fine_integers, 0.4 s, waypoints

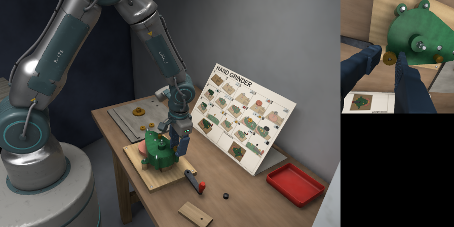R 432 -189 111, 5 12 -99, 40 91 14, 31. Base. Camera -213 -674 759, 66 52 -54, 62 -78 1
43210,-18931,11095,6429,30394,2065,3062,0,0,0

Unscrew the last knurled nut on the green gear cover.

44029,-19951,11156,19375,23486,1585,3062,8,-22,3
